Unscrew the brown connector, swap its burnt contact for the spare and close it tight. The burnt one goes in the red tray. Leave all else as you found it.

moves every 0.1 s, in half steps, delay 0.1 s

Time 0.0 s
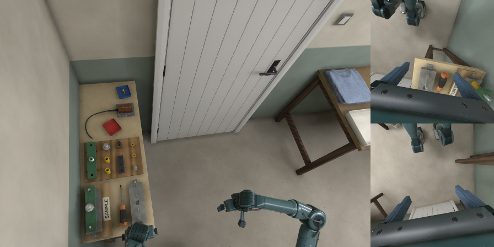C562 R599792294500600500402500483110e672748279 L495794263500600500402500483110e476747190

hold
R500496500 L500496500
R500484500e500484500 L500484500e500484500
R500468500e500466500 L500468500e500466500
R500454500e500456500 L500454500e500456500
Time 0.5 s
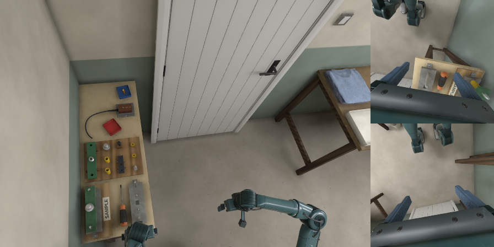C562 R599790294500600500401500483110e672747279 L495791263500600500402500483110e476746190

R500448500e498454499 L500448500e502452501
R500450500e498454499 L500450500e502454501
R500456500e500456500 L500454500e500456500
R500456500e500456500 L500456500e500456500
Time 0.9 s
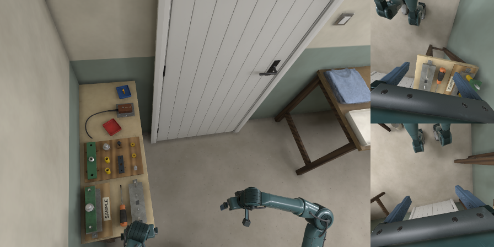C562 R599779294500600500402500483110e672737279 L495781263500600500401500483110e477736190

R500460500e500458500 L500460500e500458500
R500462500e500460500 L500462500e500460500
R500464500e500462500 L500464500e498462499
R500474500e501466503 L500474500e498468499
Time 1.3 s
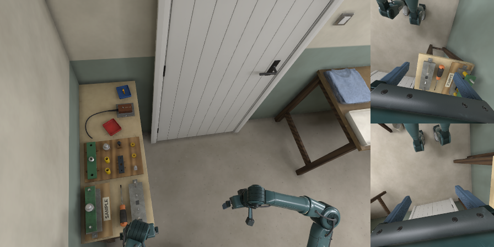C562 R599770294500600500402500483110e672728279 L495771263500600500401500483110e477727190

hold
hold
hold
hold
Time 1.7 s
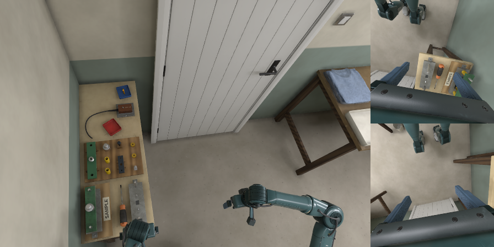C562 R599768294500600500401500483110e672723279 L495770263500600500402500483110e476723190

hold
B501500501
B507498506
B517496516
B529493528
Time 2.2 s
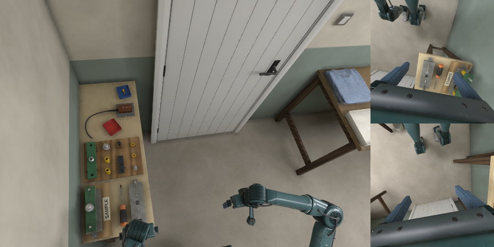C562 R598768294500600500402500482110e671723281 L495769263500600501402500482110e477723191

B539491538
B548489546
B555488552
B560487556
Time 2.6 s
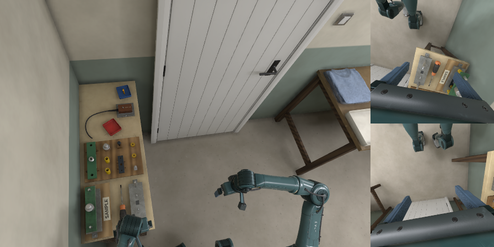C562 R589768307500600500404500473110e662723304 L489769266500600500404500473110e478723193

B563486559
B563486560
B561487559
B557488555
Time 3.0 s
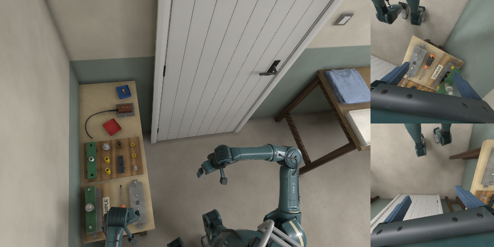C562 R566768333500600500411500455110e640723340 L476769273499600500411500455110e479723199

B551489549
B543491541
B533493532
B523495522
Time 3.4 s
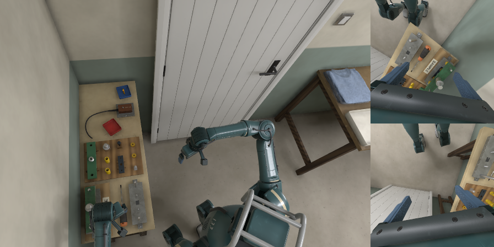C562 R545768349500600500418500442110e617723367 L465769277500600500419500442110e479723203

B512497511
hold
hold
hold
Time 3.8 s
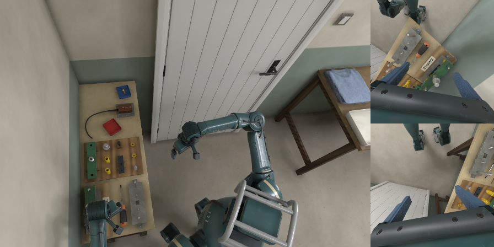C562 R538768353500600500421500439110e610723375 L462769277500600500421500439110e479723204

hold
hold
hold
R501500498499504502460 L502500492500502500460
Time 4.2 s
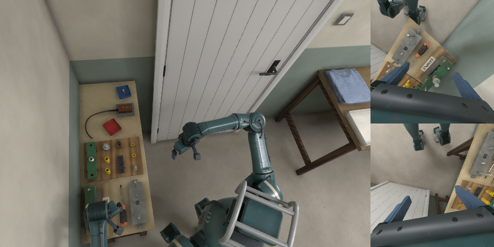C562 R539768352500600500421500439110e610723374 L462769277500600500421500439110e479723204

R500496494500520506460 L508502456500518500460
R501492490500538513460 L515502419502534501460
R500488485500546515460 L518504418503542499460e497606436
R500488487499548516463 L514506435500544500460e498590461
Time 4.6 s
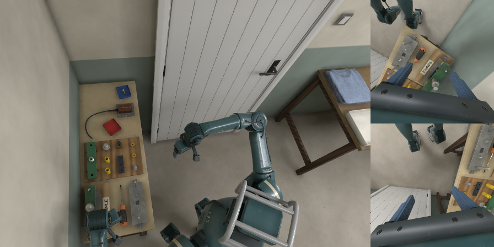C562 R539767351495600500413496451087e612722374 L464770268499600501414500449091e479733196

R501492490497548516500 L509506457498538499467e496572480
R502490488495546515500 L507506471498530499500e496550492
R500490487493540515500 L507506479498528499500e506518487
R501492490494536513500 L506506481500528500500e522484476
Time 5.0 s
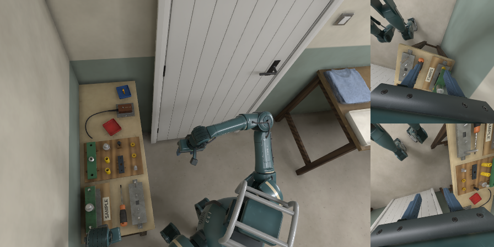C562 R539765349484599502402485485051e618720374 L466771257500600501403500475055e478750190

R502494492494534513500 L507508479500534500500e539458464
R501490490493538515500 L508514473500558500500e556438457
R502490488491544516500 L510520474502580501500e561440459
R502490486488546517500 L512526487506594502500e540474473
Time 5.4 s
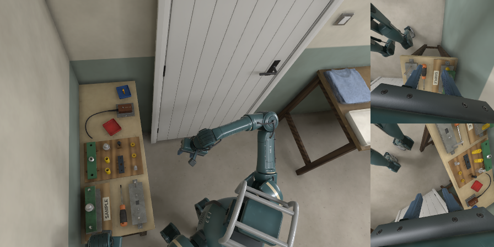C562 R539763347476597503403476509050e623718373 L467773253500600501400500498049e486742183

R500488487486546517500 L511528506510600503500
R499488489484544516500 L509528524509600505500
R500490487484544518500 L509528538510598507500
R502490488484544518500e528486490 L510524549510594509500
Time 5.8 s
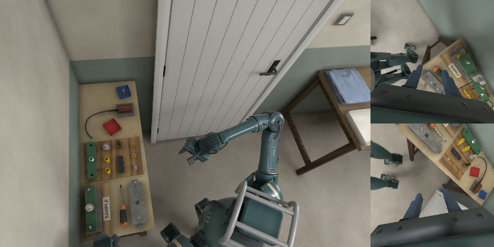C562 R539760344464593505419466547050e628716372 L470779253501600506429496570049e490741180

R502488486481544519500 L509520557510590509500
R502488488479542519500 L507516563507586511500
R502488488479540519500 L508512568505584512500
R502488488477540518500 L508508568503586511500
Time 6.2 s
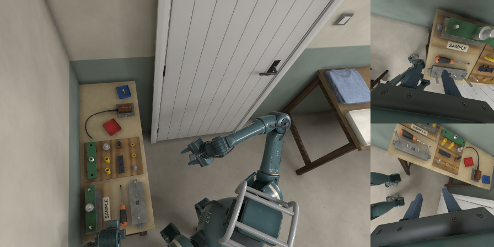C562 R540758341453588506444465575050e634713371 L471784265500599512490488599049e480751187

R500488487477542518500 L508504568501586511500e443572600
R500490487476540517500 L509500566496584511500e454544599
R502490486473538519500 L508496561494582511500e465516592
R504488487472538521500 L508494555491578508500e473490578
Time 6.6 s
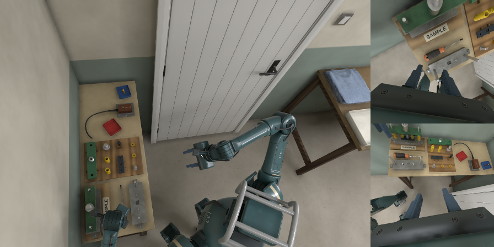C562 R540756338444583508471472591050e638711369 L473785278500599513546489588049e468766208

R502486488472538521500 L507492550489578507500e479476567
R502488488471536520500 L505490550488582505500e483466568
R502490488474532517500 L504490545487576502500e487464561
R502494494484520510500 L504492528491546501500e493476536
